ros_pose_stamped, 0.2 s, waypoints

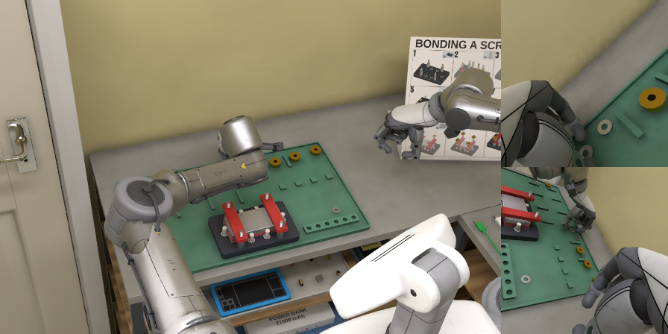R 612 -326 997, 0 0 -100, 71 71 0, 11, tips 16 31 122, 18 70 124, 7 47 80, -11 43 71. L 800 -20 862, 2 0 -100, -98 17 -2, 11, tips 17 -32 122, 18 -70 124, 7 -47 80, -11 -43 71. Base. Camera -352 408 2049, 67 -27 -69, -33 -94 5
right_pose: {position: {x: 0.6118, y: -0.3256, z: 0.9967}, orientation: {x: -0.384, y: -0.923, z: -0.002, w: 0.001}}
right_gripper: {position: 0.0109}
right_thumb: {thumb_x: 0.0165, thumb_y: 0.0313, thumb_z: 0.1225}
right_index: {index_x: 0.0184, index_y: 0.0697, index_z: 0.1237}
right_middle: {middle_x: 0.0069, middle_y: 0.0471, middle_z: 0.0800}
right_ring: {ring_x: -0.0106, ring_y: 0.0431, ring_z: 0.0712}
left_pose: {position: {x: 0.7997, y: -0.0201, z: 0.8624}, orientation: {x: -0.644, y: 0.765, z: -0.008, w: 0.008}}
left_gripper: {position: 0.0110}
left_thumb: {thumb_x: 0.0165, thumb_y: -0.0316, thumb_z: 0.1224}
left_index: {index_x: 0.0180, index_y: -0.0703, index_z: 0.1235}
left_middle: {middle_x: 0.0071, middle_y: -0.0473, middle_z: 0.0799}
left_ring: {ring_x: -0.0106, ring_y: -0.0431, ring_z: 0.0712}
base: {forward: 0.0000, left: 0.0000, turn_left: 0.000}

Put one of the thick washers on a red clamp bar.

right_gripper: {position: 0.0111}
right_thumb: {thumb_x: 0.0163, thumb_y: 0.0319, thumb_z: 0.1220}
right_index: {index_x: 0.0184, index_y: 0.0699, index_z: 0.1237}
right_middle: {middle_x: 0.0061, middle_y: 0.0472, middle_z: 0.0802}
right_ring: {ring_x: -0.0106, ring_y: 0.0430, ring_z: 0.0712}
left_pose: {position: {x: 0.7994, y: -0.0203, z: 0.8579}, orientation: {x: -0.644, y: 0.765, z: -0.008, w: 0.008}}
left_gripper: {position: 0.0039}
left_thumb: {thumb_x: 0.0176, thumb_y: -0.0367, thumb_z: 0.1224}
left_index: {index_x: 0.0180, index_y: -0.0654, index_z: 0.1235}
left_middle: {middle_x: 0.0071, middle_y: -0.0473, middle_z: 0.0801}
left_ring: {ring_x: -0.0106, ring_y: -0.0431, ring_z: 0.0713}
base: {forward: 0.0002, left: -0.0002, turn_left: 0.000}
